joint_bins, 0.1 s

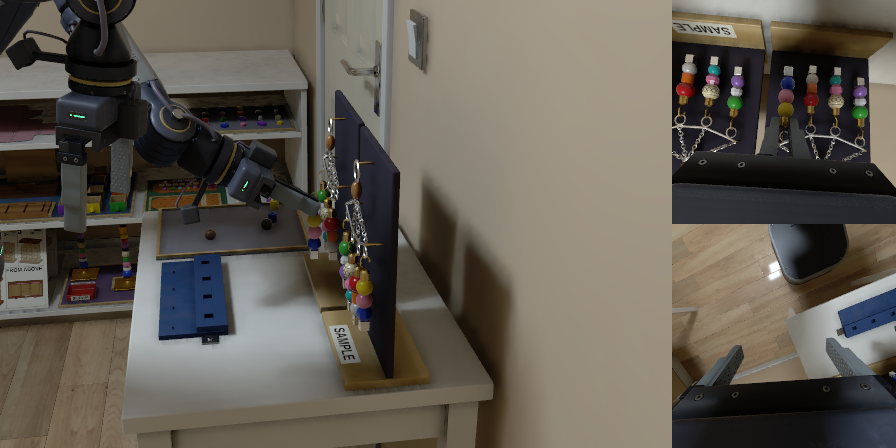R joints 1 7 -4 99 -19 80 18, 377 -312 268, -11 2 -99, 30 95 -2, 110. L joints -38 59 -5 88 -111 40 124, 634 -74 156, 86 0 -50, 0 100 0, 11. Torso joints 515. Base. Camera 486 -1196 594, 15 91 -38, 99 -16 0

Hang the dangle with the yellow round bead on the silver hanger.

128 128 128 128 128 128 128 255 129 129 128 126 128 127 127 0 128 128 128 128
